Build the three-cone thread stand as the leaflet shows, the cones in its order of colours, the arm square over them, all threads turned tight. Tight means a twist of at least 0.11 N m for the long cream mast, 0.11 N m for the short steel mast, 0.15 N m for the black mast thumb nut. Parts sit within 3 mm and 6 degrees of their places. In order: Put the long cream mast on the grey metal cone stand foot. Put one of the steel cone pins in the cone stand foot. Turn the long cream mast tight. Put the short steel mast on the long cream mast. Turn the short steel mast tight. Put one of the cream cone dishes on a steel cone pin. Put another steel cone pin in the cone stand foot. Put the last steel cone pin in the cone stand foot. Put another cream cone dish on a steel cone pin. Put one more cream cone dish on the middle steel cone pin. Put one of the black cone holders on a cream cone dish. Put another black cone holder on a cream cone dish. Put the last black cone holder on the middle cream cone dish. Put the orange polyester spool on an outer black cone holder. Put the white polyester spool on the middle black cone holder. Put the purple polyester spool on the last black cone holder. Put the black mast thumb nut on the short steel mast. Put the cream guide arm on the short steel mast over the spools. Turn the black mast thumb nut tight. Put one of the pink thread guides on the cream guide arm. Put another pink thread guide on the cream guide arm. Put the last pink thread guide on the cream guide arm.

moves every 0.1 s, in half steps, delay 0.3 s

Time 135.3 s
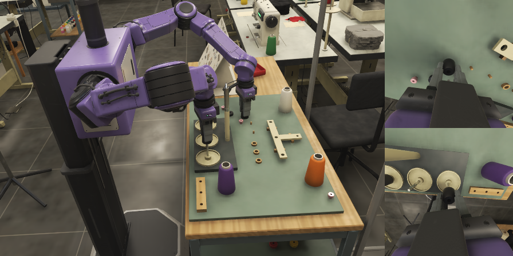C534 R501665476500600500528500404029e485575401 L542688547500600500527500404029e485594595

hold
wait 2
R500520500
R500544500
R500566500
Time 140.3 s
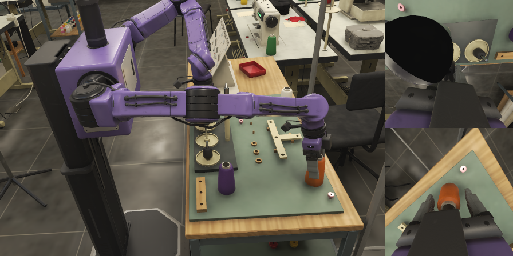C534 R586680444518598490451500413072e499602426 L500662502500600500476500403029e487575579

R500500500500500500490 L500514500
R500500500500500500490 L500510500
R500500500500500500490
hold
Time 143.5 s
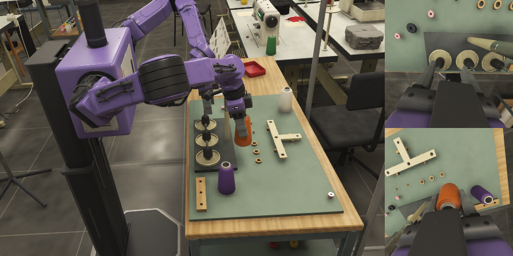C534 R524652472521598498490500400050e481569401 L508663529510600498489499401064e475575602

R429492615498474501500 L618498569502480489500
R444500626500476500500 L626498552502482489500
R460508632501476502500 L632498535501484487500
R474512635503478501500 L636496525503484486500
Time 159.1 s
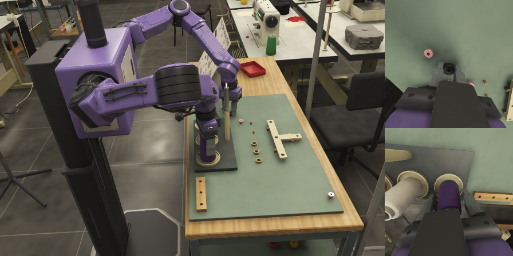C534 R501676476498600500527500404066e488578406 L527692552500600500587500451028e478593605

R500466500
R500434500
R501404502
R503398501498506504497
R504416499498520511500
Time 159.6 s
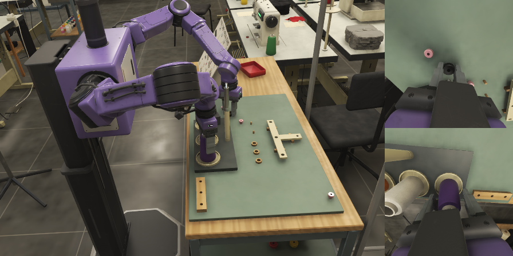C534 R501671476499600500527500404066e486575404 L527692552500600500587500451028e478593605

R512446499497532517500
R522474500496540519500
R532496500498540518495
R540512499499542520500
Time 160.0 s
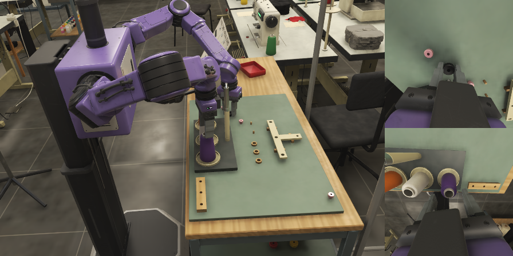C534 R501656476494600499517500402063e482570402 L527691552500600500587500451028e478593605

R546522500501542519500
R550526502501542519500
R553528502503540518495
R553526502505540518500
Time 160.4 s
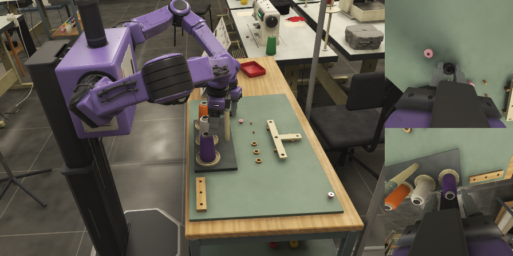C534 R508656476482598502492500400058e485573404 L527692552500600500587500451028e478593605

R552526501507540517500
R553526502507540517500
R553526502509542516496
R552526505509542516500
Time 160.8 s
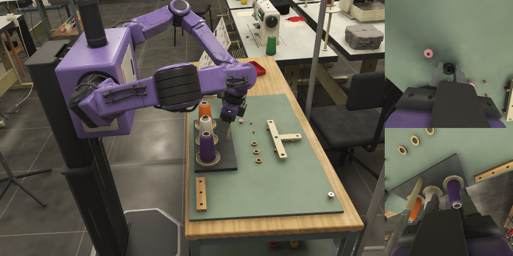C534 R517661476472595510467500406053e489579405 L527692552500600500587500451028e478593605

R554526504510542515497
R554526504510540515500
R557526505512540514500
R555526506514540513500
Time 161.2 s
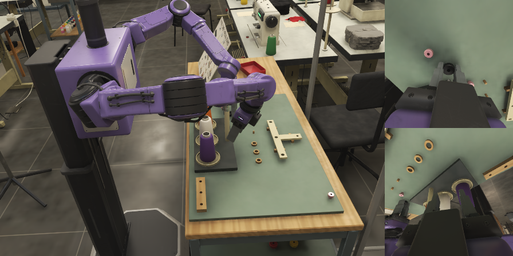C534 R528666477466591524441500419046e492587407 L527692552500600500587500451028e478593605

R557526505515542511500
R557526505515542511500
R558524506517542510497
R558524506517540510500
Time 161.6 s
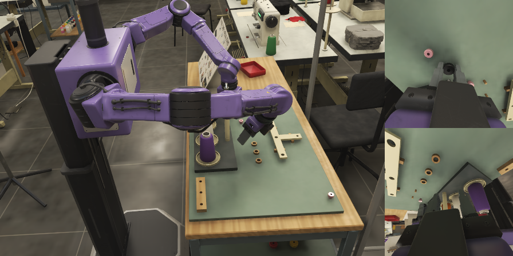C534 R536670478466586538425500434046e494594408 L527692552500600500587500451028e478593605

R558524506517540507500
R559526505517540507500
R561526504519542506500
R561524504518542505500
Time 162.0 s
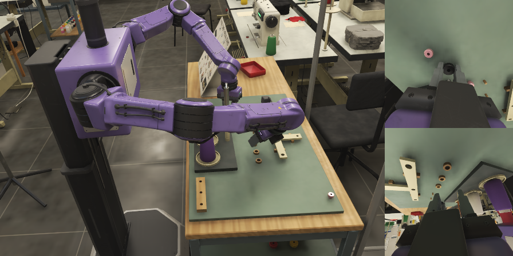C534 R547675479472579555411500454043e495603408 L527692552500600500587500451028e478593605

R563524503518542505500
R561522504518540502500
R556522503517536500500
R544518504514530500500
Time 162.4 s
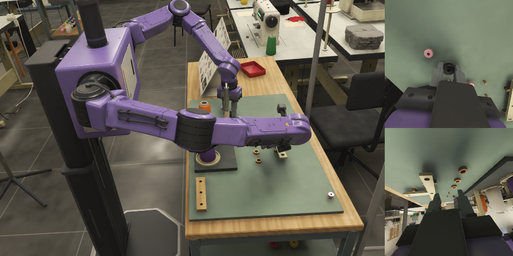C534 R558679480484571568402499478043e495610409 L527692552500600500587500451028e478593605

R530512501509520499500
R516504501504510499500
hold
hold
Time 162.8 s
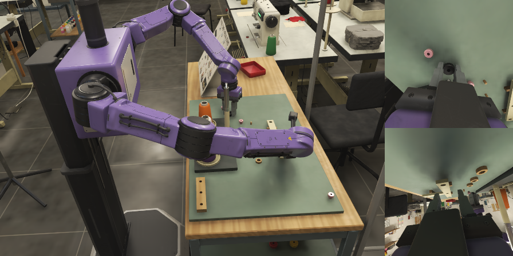C534 R566682480498565576400500497043e494616410 L527692552500600500587500451028e478593605

hold
R501518502
R501536502
R501544502
R500536500
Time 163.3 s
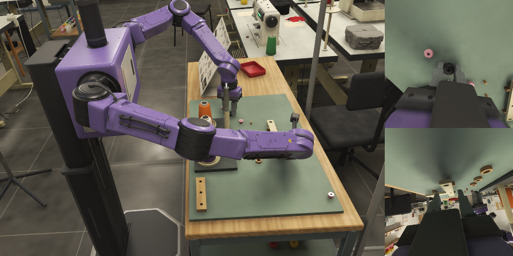C534 R567682480499564577400500499043e494617411 L527692552500600500587500451028e478593605

hold
R500508500
hold
R500502500500500500493
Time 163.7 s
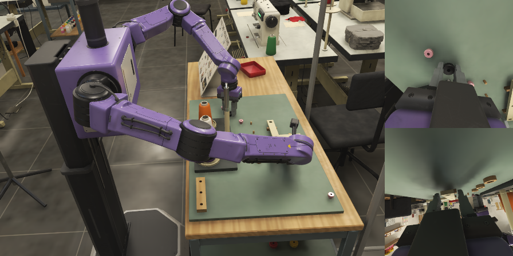C534 R567690480499564577400500499043e494621414 L527692552500600500587500451028e478593605

hold
R500502500
hold
R500502500500500500464
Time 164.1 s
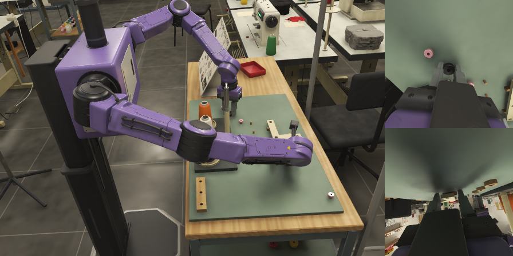C534 R567690480499564577400500499036e494621414 L527692552500600500587500451028e478593605

hold
hold
hold
hold
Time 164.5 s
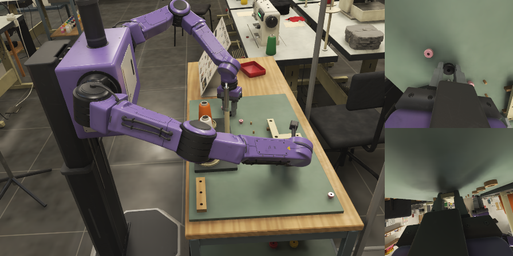C534 R567690480499564577400500499025e494621414 L527692552500600500587500451028e478593605

hold
R500480500
R500456500
R503418501
R500392500e499436464
R500376500e498426465
R498372501
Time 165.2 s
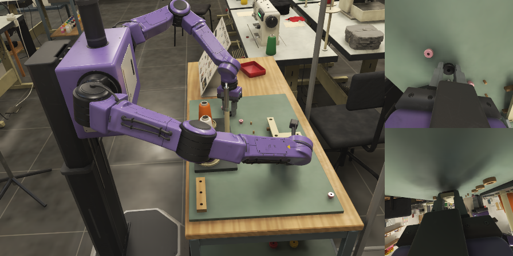C534 R567686480499564577400500499025e494618411 L527692552500600500587500451028e478593605

R496372501
R488372501
R472378502
R455384505
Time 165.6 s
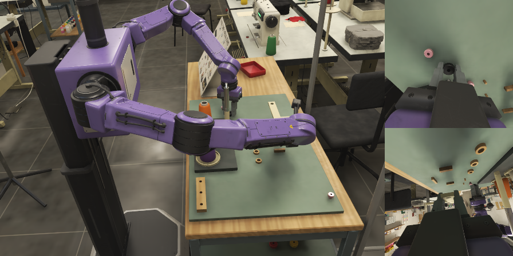C534 R567664480499564576400500499025e493605405 L527692552500600500587500451028e478593605

R433396505
R417406504
R402420507
R395430507
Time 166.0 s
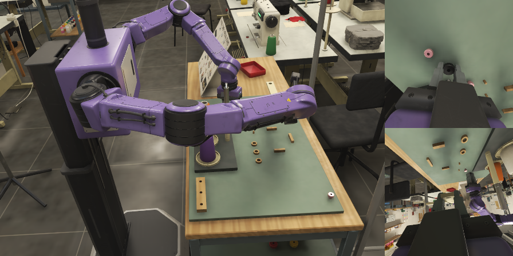C534 R561643481499564577400500499025e488594397 L527692552500600500587500451028e478593605

R386444508
R381454507
R376468508
R374480507
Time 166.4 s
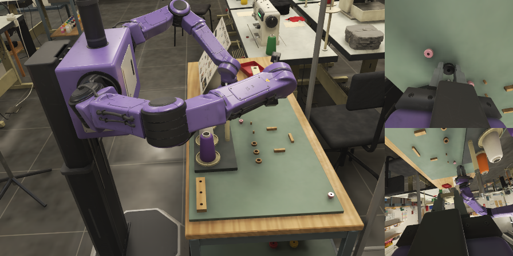C534 R544628481500564577400501499025e477588386 L527692552500600500587500451028e478593605

R375494509
R379502508
R400506506
R426506505
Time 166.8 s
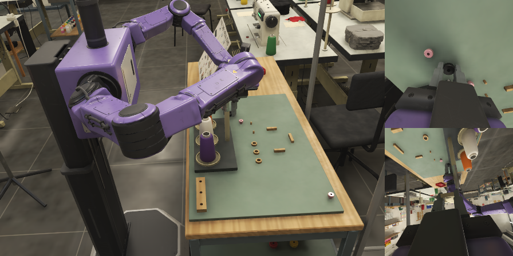C534 R522623483500564577400500499025e465587376 L527692552500600500587500451028e478593605

R461504503
R484502501
hold
hold
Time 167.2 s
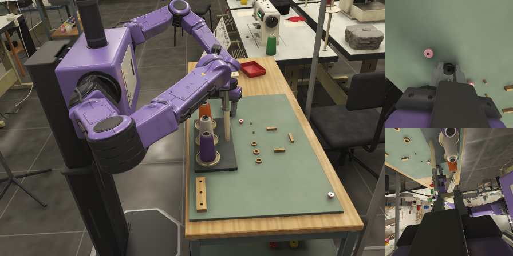C534 R505623484499564577400500499025e458589372 L527692552500600500587500451028e478593605

R492500496499500498500
R485502489
R480506485496500498500
R483510485494500499500
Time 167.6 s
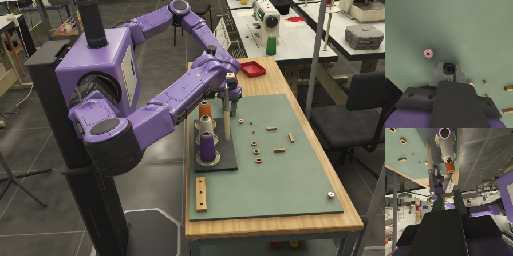C534 R504624484499564577400500499025e458590372 L527692552500600500587500451028e478593605

R489512491
R495514496497500499500
R499514498
R500514500
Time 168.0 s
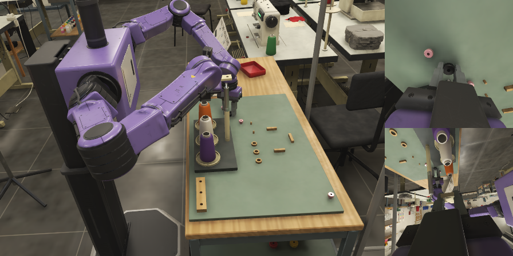C534 R501625481500566575400501499025e455591370 L527692552500600500587500451028e478593605

R500514500
R500512500
R500508500
hold
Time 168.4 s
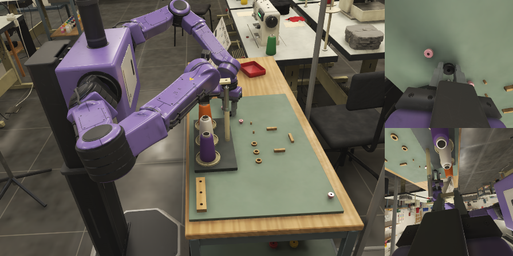C534 R500627481500567574400501499025e454592370 L527692552500600500587500451028e478593605

hold
hold
R500510500 L500478500500496500500
R500520500 L499450496500490500500
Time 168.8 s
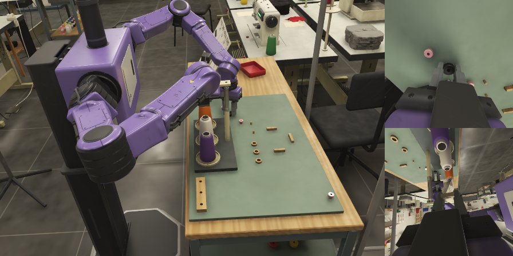C534 R500629481500567574400501499025e454592370 L527692552500600500587500451028e478593605

R498520501 L498412480500480500500
L494390463500472500500
L491378445500466500500
L490378436501464502500
L491380431501464502500
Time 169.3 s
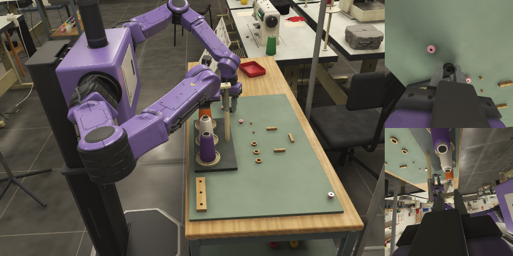C534 R500631481500567574400501499025e455593370 L527682550500600500591500458028e476587606

L491380431499462503500
L491380431498462501500
R500500500 L488380430498462501500
L489384428500464500500
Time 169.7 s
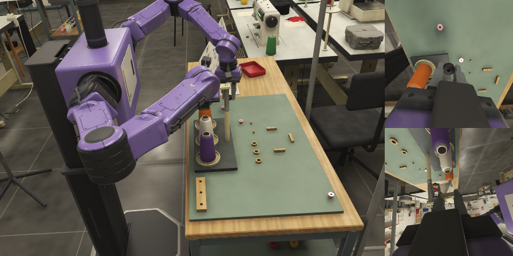C534 R500632481500567574400501499025e455593370 L525660539500600501598500479028e476578601

L489388420500464500500
L487400411500462500500
L487412404500462500500
L488436413500468500500
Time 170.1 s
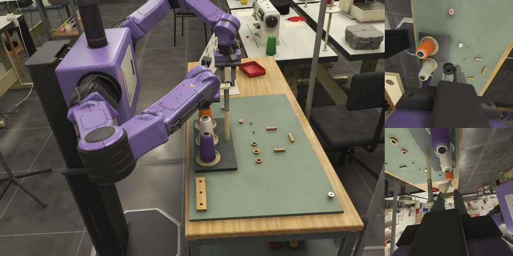C534 R500632481500567574400501499025e455593370 L523639526500600500600500502028e477568593

L490456429500478500500
L493478459
hold
hold
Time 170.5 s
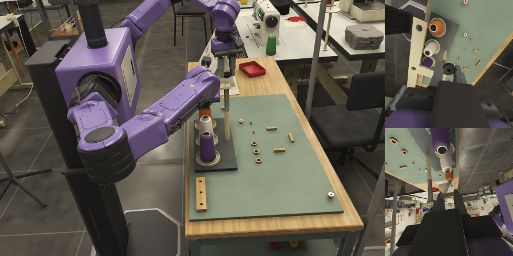C534 R500632481500567574400501499025e455593370 L521624510500600501597500524028e479562581

hold
hold
L500500490500498500500
L498502480
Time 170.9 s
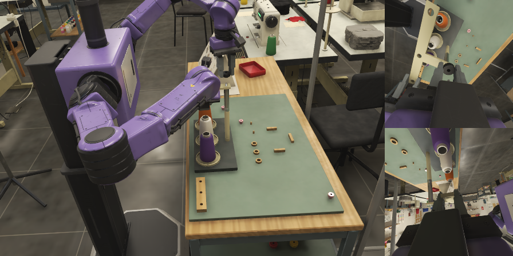C534 R500632481500567574400501499025e455593370 L520622507500600500596500527028e479562579

L499506474
L498510477
L500512486
L499514496
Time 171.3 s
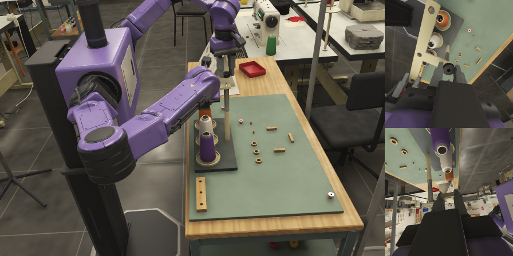C534 R500632481500567574400501499025e455593370 L520622505500600500596500528028e480562577

L500514500
L498514501
L500512500
L500512500
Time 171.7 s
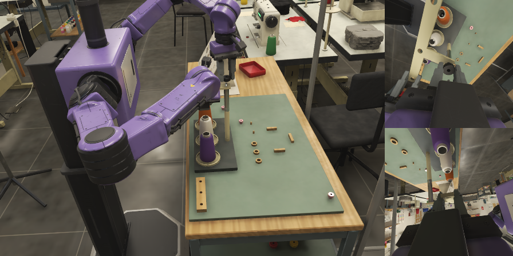C534 R500632481500567574400501499025e455593370 L520624502500600500596500528028e481563576

L500508500
hold
hold
L500502500500548500500
